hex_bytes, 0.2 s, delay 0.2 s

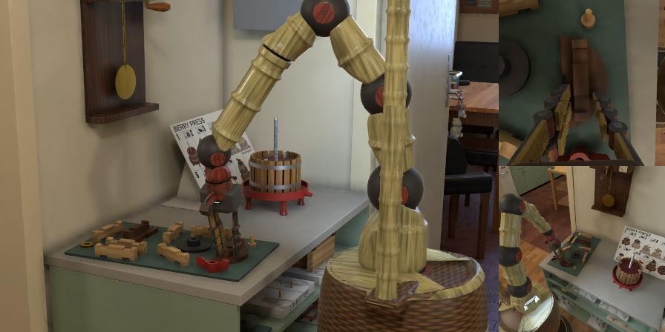R -51 666 1877, 11 95 29, 93 0 -37, 31. Base. Camera 715, 0 24 97, 100 0 0

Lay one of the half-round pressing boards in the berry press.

800800800800800800FFF800800800
